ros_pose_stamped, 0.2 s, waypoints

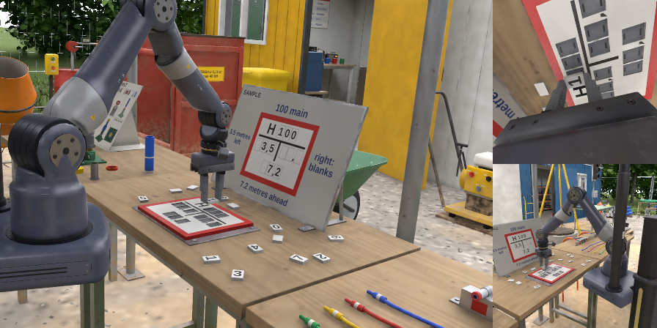R 466 249 50, 0 -1 -100, -95 -31 0, 35. Base. Camera 70 -1060 486, 34 91 -24, 94 -34 6
pose: {position: {x: 0.4662, y: 0.2493, z: 0.0501}, orientation: {x: 0.808, y: -0.589, z: 0.003, w: 0.003}}
gripper: {position: 0.0347}
base: {forward: 0.0000, left: 0.0000, turn_left: 0.000}

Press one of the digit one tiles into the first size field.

pose: {position: {x: 0.4668, y: 0.2487, z: 0.0433}, orientation: {x: 0.808, y: -0.589, z: 0.000, w: -0.001}}
gripper: {position: 0.0000}
